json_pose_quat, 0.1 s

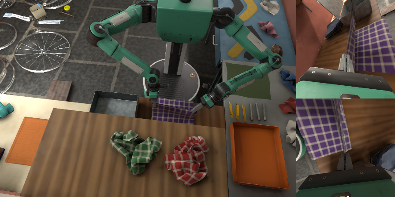R 597 -111 124, 41 11 -91, 91 -1 41, 2. L 605 128 126, 50 -71 -49, -70 0 -71, 2. Base. Camera 1162 -67 1277, -46 -7 -88, -13 99 -1
{"right": {"position": [0.597, -0.111, 0.124], "rotation": [0.109, 0.687, 0.694, 0.185], "gripper": 0.002}, "left": {"position": [0.605, 0.128, 0.126], "rotation": [0.000, -0.497, 0.706, -0.505], "gripper": 0.002}, "base": [0.000, 0.000, 0.000]}

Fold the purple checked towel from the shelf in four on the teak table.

{"right": {"position": [0.570, -0.113, 0.112], "rotation": [0.124, 0.683, 0.693, 0.194], "gripper": 0.000}, "left": {"position": [0.579, 0.130, 0.114], "rotation": [0.037, -0.472, 0.716, -0.513], "gripper": 0.003}}
